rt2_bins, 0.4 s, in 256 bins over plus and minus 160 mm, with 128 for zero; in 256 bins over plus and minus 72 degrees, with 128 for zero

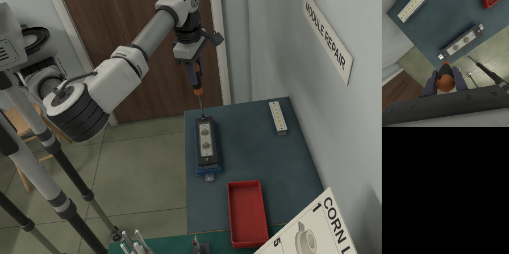R 617 -167 212, 0 0 -100, -74 -68 0, 33. Camera 358 -880 759, 20 69 -70, 89 -43 -16

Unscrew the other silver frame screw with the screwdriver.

0 127 128 128 128 128 216 200
